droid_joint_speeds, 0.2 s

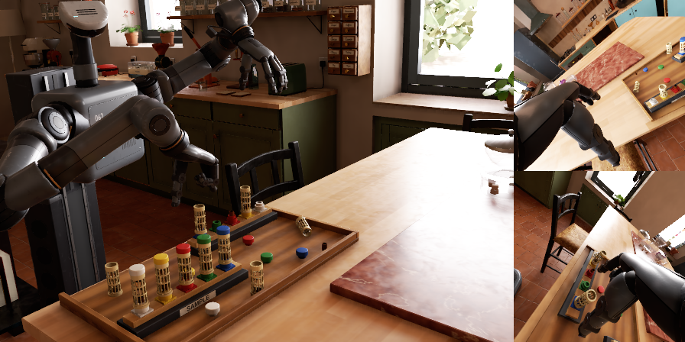R joints 26 67 -5 125 96 -82 -15, 491 -210 148, 0 1 -100, 43 90 1, 69, tips 17 -13 122, 29 102 125, 6 44 76, -13 41 66. L joints 90 85 -51 105 -84 83 -150, 504 161 334, 0 0 -100, -97 26 0, 96, tips 17 13 122, 29 -106 123, 6 -107 125, -18 -107 121. Torso joints 654. Camera 1048 -1196 549, -37 88 -30, 93 37 -4

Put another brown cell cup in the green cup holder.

[-0.10, 0.04, 0.13, 0.00, 0.07, -0.03, -0.07, 0.38, -0.001, 0.061, 0.011, -0.003, -0.038, 0.007, 0.000, 0.000, 0.000, 0.000, 0.000, 0.000, 0.00, 0.00, 0.00, 0.00, 0.00, 0.00, 0.01, 0.00, 0.000, 0.000, 0.000, 0.000, 0.000, 0.000, 0.000, 0.000, 0.000, 0.000, 0.000, 0.000, 0.000]
